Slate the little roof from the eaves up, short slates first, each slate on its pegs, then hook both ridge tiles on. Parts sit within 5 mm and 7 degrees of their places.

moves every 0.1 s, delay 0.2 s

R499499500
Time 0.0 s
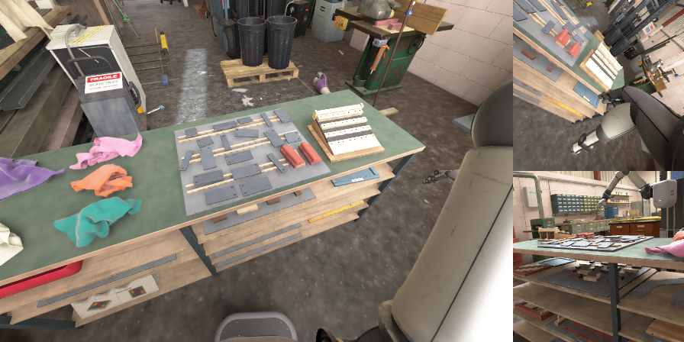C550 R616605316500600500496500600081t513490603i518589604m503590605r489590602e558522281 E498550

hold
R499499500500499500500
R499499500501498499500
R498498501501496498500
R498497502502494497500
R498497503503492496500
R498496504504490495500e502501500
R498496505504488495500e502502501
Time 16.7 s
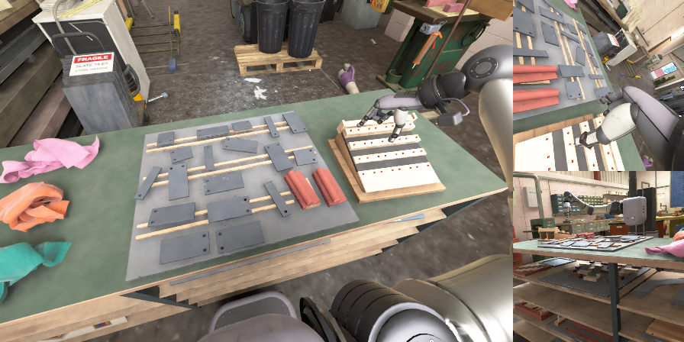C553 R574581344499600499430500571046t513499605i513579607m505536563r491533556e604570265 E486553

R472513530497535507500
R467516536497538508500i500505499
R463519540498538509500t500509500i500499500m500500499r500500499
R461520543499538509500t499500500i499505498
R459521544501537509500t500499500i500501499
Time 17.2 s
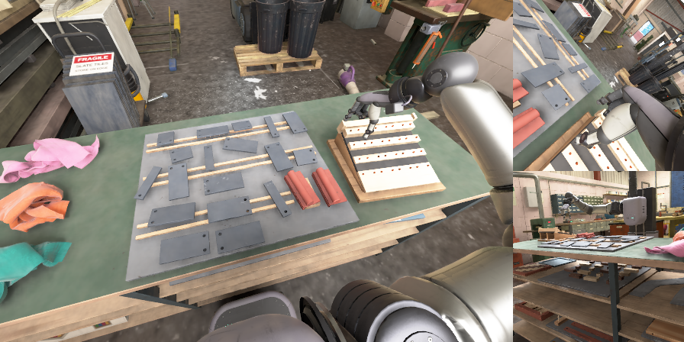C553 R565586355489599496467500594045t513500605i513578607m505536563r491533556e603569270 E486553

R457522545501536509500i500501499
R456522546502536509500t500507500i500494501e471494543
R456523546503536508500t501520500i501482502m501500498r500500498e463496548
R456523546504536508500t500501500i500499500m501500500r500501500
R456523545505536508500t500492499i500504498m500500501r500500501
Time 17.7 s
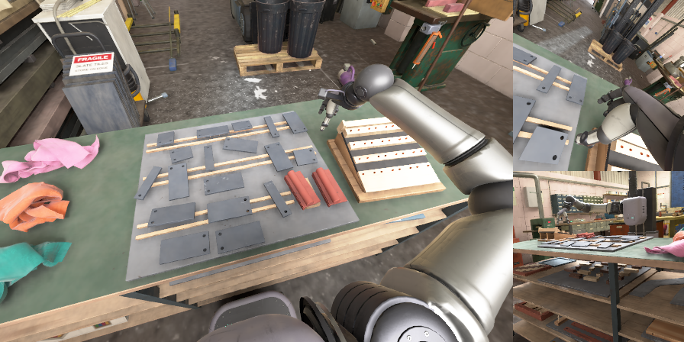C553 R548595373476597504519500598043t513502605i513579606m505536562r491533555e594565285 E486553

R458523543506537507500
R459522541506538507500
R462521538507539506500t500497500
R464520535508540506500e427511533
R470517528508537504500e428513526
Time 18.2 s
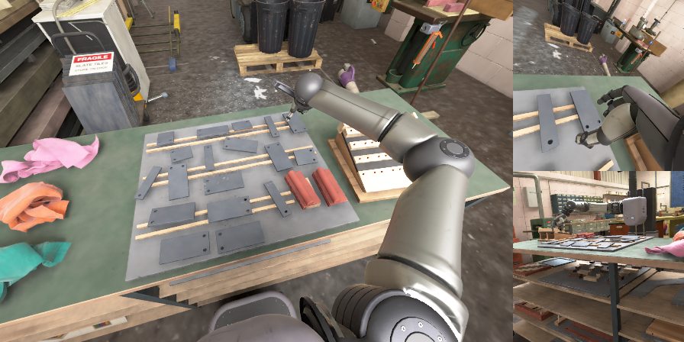C553 R531604393473593523566500576044t513501604i513578605m505536562r491533556e574564304 E486553

R475515522508533503500e432515518
R482512515506526502500e444515510
R487511510505519502500e455513506
R493507505503511501500
hold
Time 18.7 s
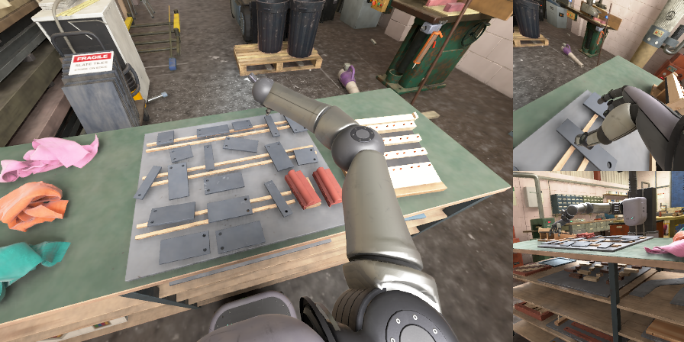C553 R519611406484589544594499535045t513500605i513578605m505536563r491533556e546568315 E486553

hold
hold
hold
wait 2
R499499498
hold
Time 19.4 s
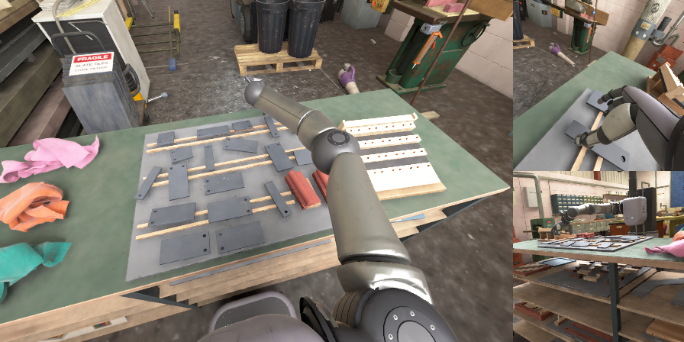C553 R518614407488587547597500525045t513500605i513578605m505536563r491533556e539571315 E486553

hold
R500498498
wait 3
B500502500
B500508500
B500517500
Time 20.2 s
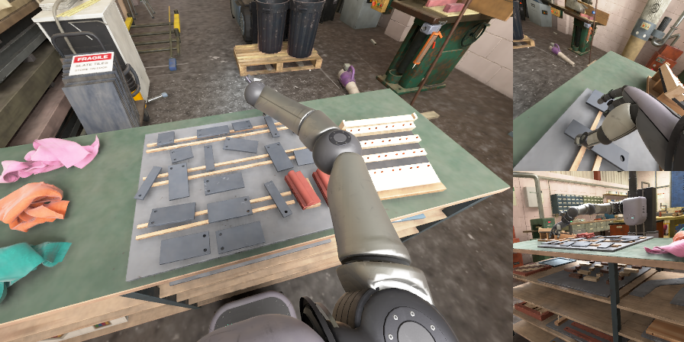C553 R518614407488587547597500525045t513500605i513578605m505536563r491533556e540571315 E486553

B500528499
B501537499
B501546499
B501553499
B501559499
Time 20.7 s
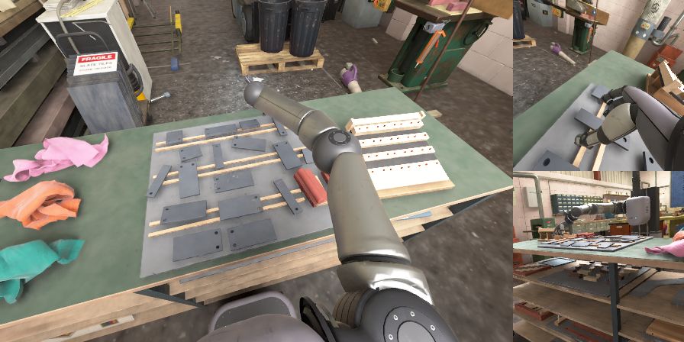C553 R517614407488587547597500526045t513500605i513578605m505536563r491533556e539571315 E486553

B502564499
R499499499 B502568499
B502570499
B501571499
B501570499
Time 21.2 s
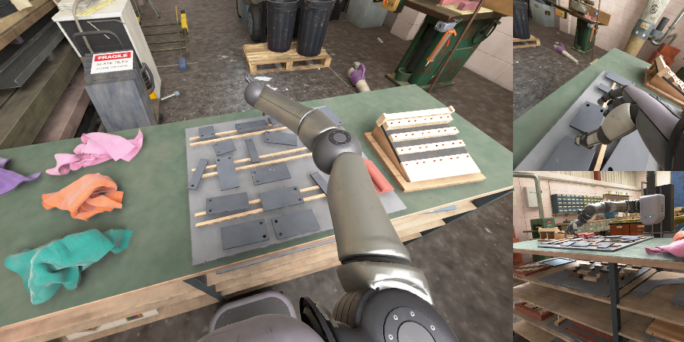C553 R518614407488587547597500525045t513500605i513578605m505536563r491533556e539571315 E486553

B501568499
B502565499
B502560499
B501554499
B501547499
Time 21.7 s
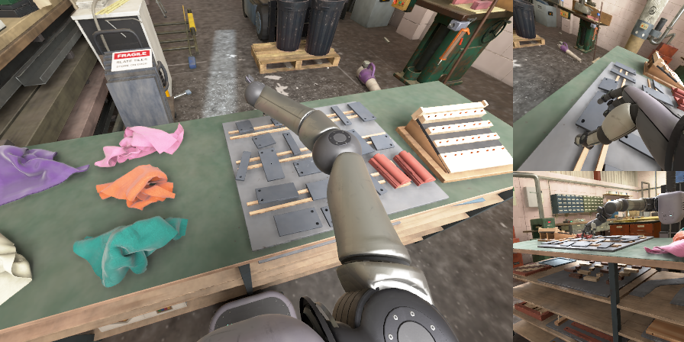C553 R518614407488587547597500525045t513500605i513578605m505536563r491533556e540571316 E486553

B501539499
B501530499
B500520499
B500511500
hold
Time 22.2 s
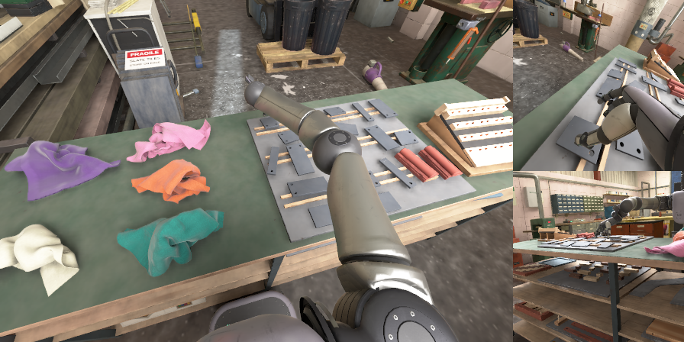C553 R518614407488587547597499525045t513500605i513578605m505536563r491533556e540571315 E486553

hold
hold
hold
hold
R496505498501498500500
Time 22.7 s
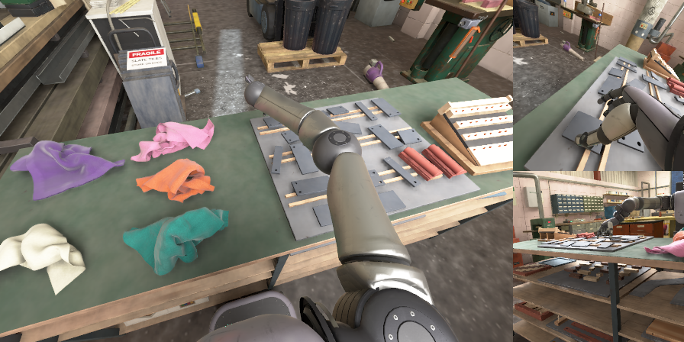C553 R518614407488587547597500525045t513500605i513578605m505536563r491533556e539571315 E486553

R495513497501496501500
R495519497501496501500
R496519498
R498517499501499500500
R498514499
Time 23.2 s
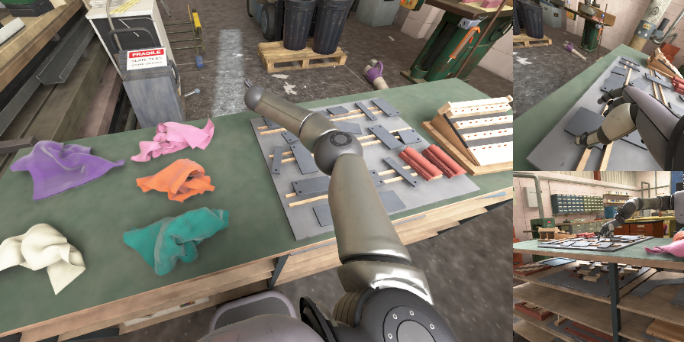C553 R517617407486587548596500528045t513500605i513578605m505536563r491533556e541572315 E486553

R499510499
R499505499
R500502498
hold
hold
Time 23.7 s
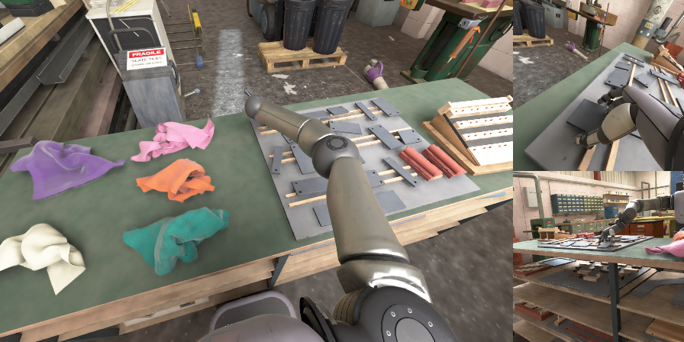C553 R516623407485586548596500529045t513500605i513578605m505536563r491533556e540575315 E486553

hold
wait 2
Rt500504500i500493501
hold
Rt500504500
Rt500504500i500496500
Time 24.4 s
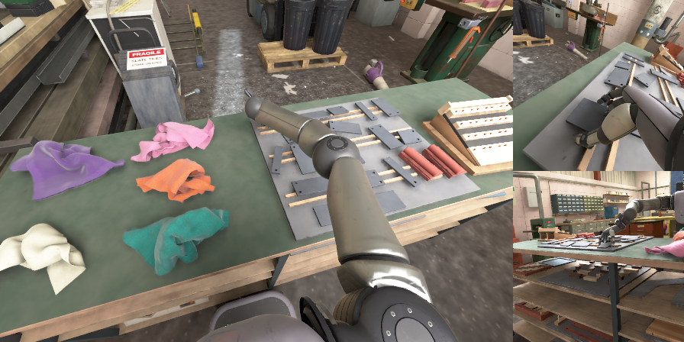C553 R516624407485586548596500529042t513501605i513575605m505536563r491533556e540575315 E486553

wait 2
Rt500510500i500490499m500500498r500500498
Rt501518499i501483498m500500497
Rt501520499i501481498r500500497
Rt501522498i501479497m500500497
Ri502479497r500500498
Rm500500497r500500498
R499497499r500500498
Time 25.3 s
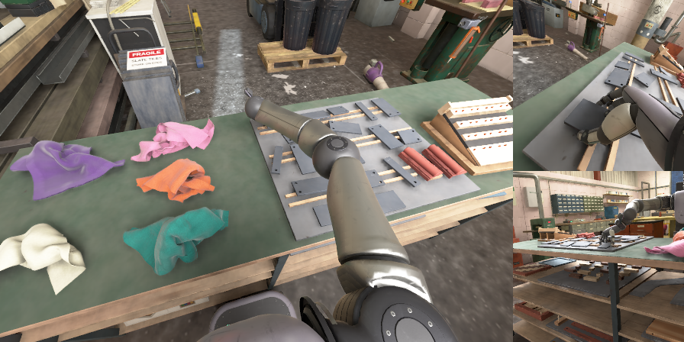C553 R516624407485586548596500529035t513506605i512570605m505536559r491533553e540575315 E486553

R499494498
R501490496500497500500m500500497r500500498
R503487491500494500500
R505485487500488500500
R507485482501481500500m500501498r500501498e549491492
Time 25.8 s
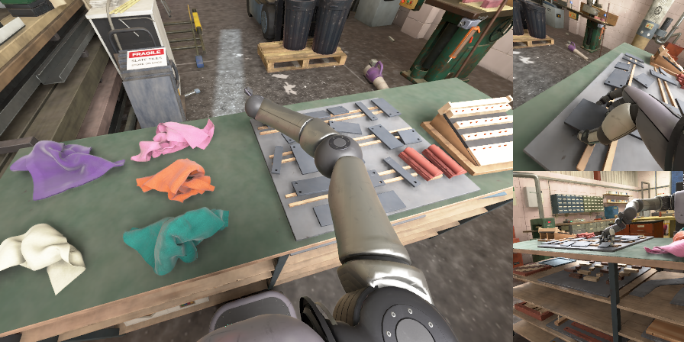C553 R516622406485587548595500531035t512506605i513570605m505537555r491533550e541574315 E486553

R508486478501474500500e557492487
R510487474501469500500e563495480
R511488471500465500500
R513489467500462500500r500501499
R514489463500460501500
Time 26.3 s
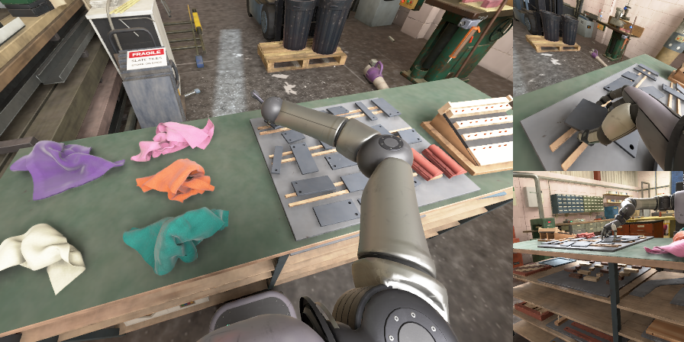C553 R519617398470586541581499559036t512506605i513570605m505538553r491534548e561571311 E486553

R515490459501459501500
R516490457501459501500
R516491455501460501500
R516491454500460501500
R517491453500460501500
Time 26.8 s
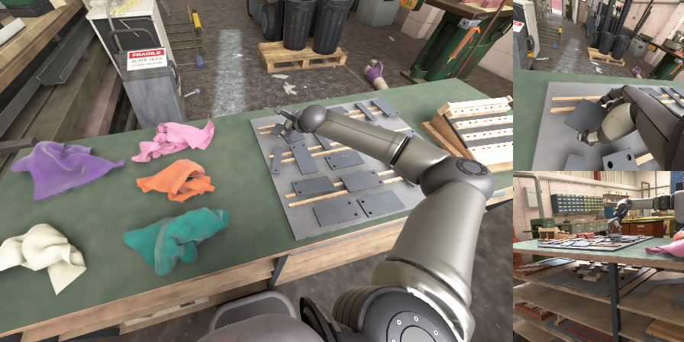C553 R525614382452586519536499593036t512506605i513570605m505538553r491535547e585569296 E486553

R517492453500460501500
R517492452500461501500t502522498i501479497r500501500
R516492452500461501500
R515492452500460501500
R514492452500459501500
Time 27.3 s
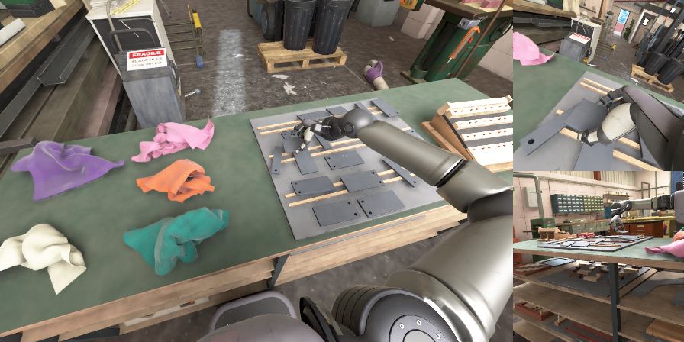C553 R532611361449586490480499598036t512506605i513570605m505538553r491536547e598570280 E486553

R514493453499459501500
R513493454499459501500
R513494456498459501500
R512495459498458501500
R511496461498458501500
